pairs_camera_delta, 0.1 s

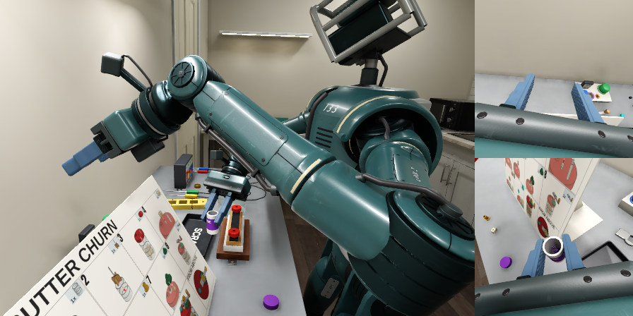R -62 148 724, -38 79 -48, -88 -15 45, 28. L -226 2 453, -83 47 30, 19 -27 95, 61. Base. Camera 499, 4 -96 -28

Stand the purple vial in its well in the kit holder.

R: position x=-50 y=-10 z=+36 rotation rx=-0.2 ry=+4.7 rz=+1.5 grip=-6 | L: position x=+0 y=+0 z=+0 rotation rx=+0.0 ry=+0.0 rz=+0.0 | base forward=+0 left=+0 turn_left=+0.0
